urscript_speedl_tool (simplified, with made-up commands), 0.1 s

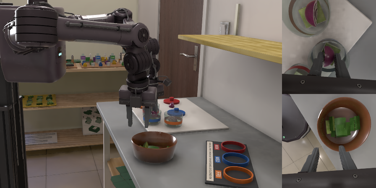R -1 354 992, 3 98 18, 98 0 -18, 42. L 57 437 1345, 6 100 -6, -71 0 -71, 23. Base. Camera 490, 1 25 97, 100 -2 0

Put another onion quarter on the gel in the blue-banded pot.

right: speedl(in_tool([0.000, 0.000, 0.000, 0.00, 0.00, 0.00]), a=5)
right: rq_move(157)
left: speedl(in_tool([0.000, 0.000, 0.000, 0.00, 0.00, 0.00]), a=5)
left: rq_move(182)
set_base([0.000, 0.000, 0.00])
